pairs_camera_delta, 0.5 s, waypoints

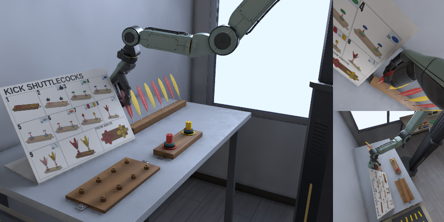R -163 -37 1324, 31 94 12, -81 20 56, 0, tips 19 47 149, 30 66 150, 9 63 150, -13 48 76. Base. Camera 1344, 1 -95 -31

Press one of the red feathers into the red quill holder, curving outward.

position x=+26 y=-48 z=-40 rotation rx=-0.4 ry=-1.0 rz=-0.2 thumb thumb_x=+0 thumb_y=+4 thumb_z=-1 index index_x=+0 index_y=-1 index_z=+0 middle middle_x=+0 middle_y=-3 middle_z=-1 ring ring_x=+0 ring_y=+0 ring_z=+0 | base forward=+0 left=+0 turn_left=+0.0
